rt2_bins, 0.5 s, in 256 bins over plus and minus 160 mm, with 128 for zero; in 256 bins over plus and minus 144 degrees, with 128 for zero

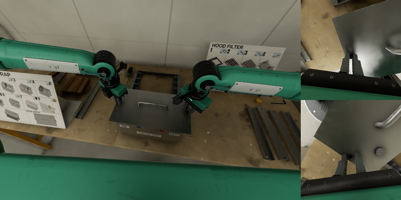R 415 -150 179, 0 0 -100, 74 67 0, 20. L 453 172 179, 0 0 -100, -54 -84 0, 8. Base. Head 3 53. Camera 130 4 636, 59 3 -80, 5 -100 0

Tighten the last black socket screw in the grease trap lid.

0 127 128 128 128 128 180 211 128 128 128 128 128 180 212 128 128 128 128 128
